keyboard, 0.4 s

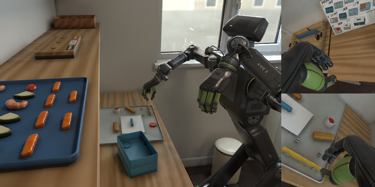R 59 653 1430, 0 100 0, -100 0 -9, 16, tips 15 31 125, 24 62 125, 6 63 125, -10 40 66, -21 39 60. L 233 367 731, 1 100 0, 80 -1 60, 18, tips 15 -30 125, 21 -63 125, 5 -63 125, -12 -63 122, -27 -66 109. Base. Camera 740, 0 40 92, 100 0 0

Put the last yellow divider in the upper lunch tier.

R> a1 f5 s6 x1
